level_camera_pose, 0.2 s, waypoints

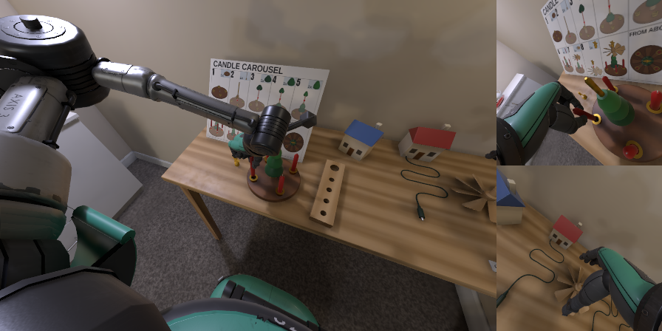R 588 341 237, 0 100 0, 38 0 92, 96, tips 15 -12 123, 21 106 124, 4 107 125, -13 107 122, -28 104 102. L -9 364 321, -1 100 3, 45 3 -89, 2, tips 15 -34 124, 16 -57 125, 6 -45 63, -10 -42 56, -22 -42 51. Base. Head 23 42. Camera 473, -4 76 64, 100 6 0
R647585309500600500538500592096t500500500i500500500m500500500r500500500l500500500 L498591330499600503545503411002t500500500i500500500m500500500r500500500l500500500 B500500500 E500500

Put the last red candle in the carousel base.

L498592330499600503544503410000t502484495i503514495r500501501 E496500
